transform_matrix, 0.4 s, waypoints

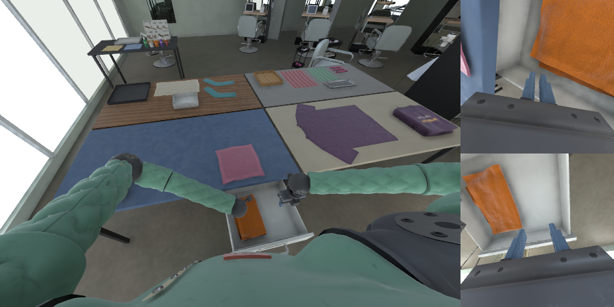R 374 -363 905, 0 0 -100, 0 -100 0, 47. L 479 -110 759, 44 1 -90, -90 -7 -44, 10. Base. Head -12 50. Camera 137 -23 1672, 62 -13 -77, -21 -98 0
right matrix: 1.000 -0.003 0.000 0.374 -0.003 -1.000 -0.005 -0.363 0.000 0.005 -1.000 0.905; gripper: 0.047
left matrix: 0.071 -0.897 0.437 0.479 -0.997 -0.074 0.011 -0.110 0.022 -0.436 -0.899 0.759; gripper: 0.010
base: 0.000 0.000 0.000
head: -0.211 0.874

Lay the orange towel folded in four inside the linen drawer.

right matrix: 1.000 -0.003 0.000 0.349 -0.003 -1.000 -0.005 -0.354 0.000 0.005 -1.000 0.881; gripper: 0.046
left matrix: 0.317 -0.885 0.342 0.477 -0.946 -0.321 0.046 -0.131 0.069 -0.339 -0.938 0.795; gripper: 0.018
